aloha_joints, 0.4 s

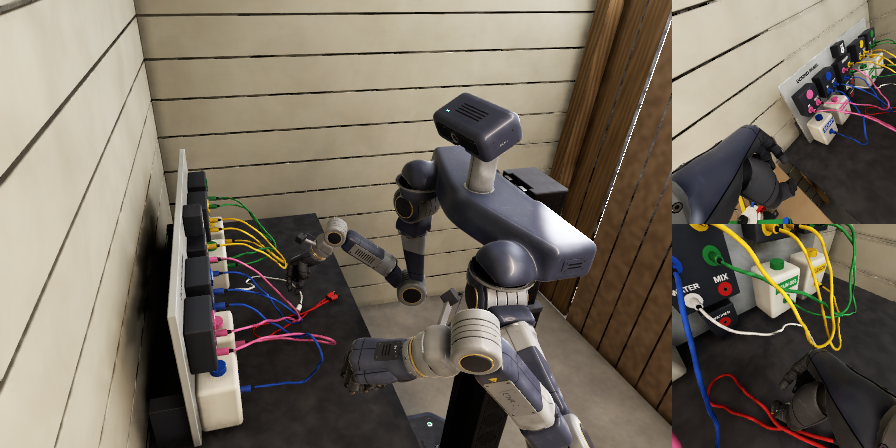R joints 64 1 -43 122 1 -89 55, 421 -299 87, 32 41 -86, 44 -86 -24, 8, tips 15 31 124, 16 63 125, 7 43 74, -10 40 66, -22 40 59. L joints 82 76 -39 100 103 -95 -5, 406 343 386, 12 -25 -96, -88 43 -22, 12, tips 15 -28 124, 16 -66 125, 6 -44 75, -10 -40 66, -21 -39 59. Torso joints 606. Base. Camera 598 864 1014, -22 -83 -51, -97 24 2
[1.424, 1.332, -0.673, 1.740, 1.794, -1.661, -0.091, 0.13, 0.015, -0.028, 0.124, 0.016, -0.066, 0.125, 0.006, -0.044, 0.075, -0.010, -0.040, 0.066, -0.021, -0.039, 0.059, 1.115, 0.015, -0.756, 2.131, 0.010, -1.547, 0.965, 0.08, 0.015, 0.031, 0.124, 0.016, 0.063, 0.125, 0.007, 0.043, 0.074, -0.010, 0.040, 0.066, -0.022, 0.040, 0.059, 0.606, 0.000, 0.000, 0.000]

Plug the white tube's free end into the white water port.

[1.424, 1.332, -0.673, 1.741, 1.794, -1.661, -0.090, 0.13, 0.015, -0.028, 0.124, 0.015, -0.066, 0.125, 0.006, -0.044, 0.075, -0.010, -0.040, 0.066, -0.021, -0.039, 0.059, 1.146, -0.073, -0.690, 2.145, 0.031, -1.455, 0.545, 0.08, 0.015, 0.031, 0.124, 0.015, 0.063, 0.125, 0.007, 0.043, 0.074, -0.010, 0.040, 0.066, -0.021, 0.040, 0.058, 0.606, 0.000, 0.000, 0.000]
